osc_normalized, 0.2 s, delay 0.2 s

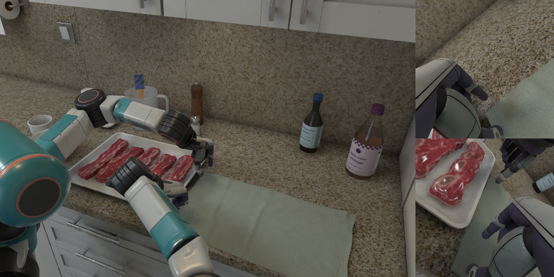R 438 60 41, 10 -10 -99, 78 62 1, 22, tips 15 19 122, 15 76 123, 6 36 87, -8 31 78, -18 32 70. L 600 216 40, 7 -10 -99, -79 -61 1, 22, tips 15 -19 122, 15 -75 123, 6 -37 87, -9 -32 78, -18 -32 70. Camera 281 -597 698, 31 79 -53, 93 -37 0

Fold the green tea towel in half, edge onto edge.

[0.001, -0.001, 0.000, 0.000, 0.000, -0.001, 0.52, 0.000, 0.000, 0.000, 0.000, 0.000, 0.000, 0.000, 0.000, 0.000, 0.000, 0.000, 0.000, 0.000, 0.000, 0.000, 0.002, -0.002, 0.000, 0.000, 0.000, -0.001, 0.52, 0.000, 0.000, 0.000, 0.000, 0.000, 0.000, 0.000, 0.000, 0.000, 0.000, 0.000, 0.000, 0.000, 0.000, 0.000]
